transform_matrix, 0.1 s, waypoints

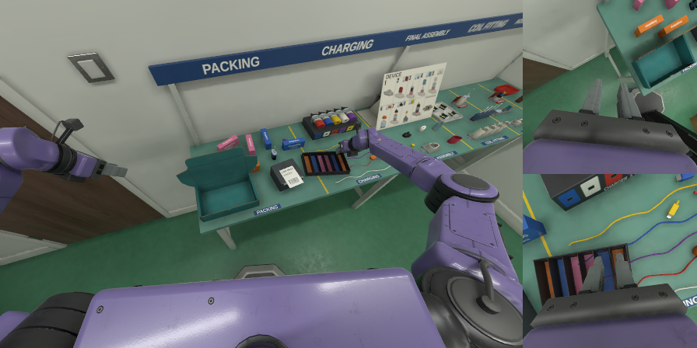R 669 -441 72, 47 0 -88, -1 -100 0, 24. L 447 417 304, 39 -18 -91, -42 -91 0, 30. Base. Camera 120 -4 742, 54 -3 -84, -6 -100 0
right matrix: 0.883 -0.005 0.469 0.669 -0.004 -1.000 -0.004 -0.441 0.469 0.001 -0.883 0.072; gripper: 0.024
left matrix: 0.821 -0.422 0.386 0.447 -0.384 -0.907 -0.175 0.417 0.424 -0.004 -0.906 0.304; gripper: 0.030
base: 0.000 0.000 0.000

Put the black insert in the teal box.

right matrix: 0.884 0.007 0.468 0.666 0.009 -1.000 -0.002 -0.433 0.468 0.006 -0.884 0.072
